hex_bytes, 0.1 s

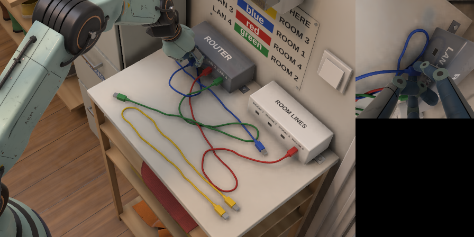R 40 1108 987, 37 91 18, 81 -41 42, 20, tips 0 28 102, 12 -1 148, -15 3 147. Base. Camera 1149, 0 82 58, 100 0 0

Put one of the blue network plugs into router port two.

807817808800800800F56800800800800800800800800800800800800
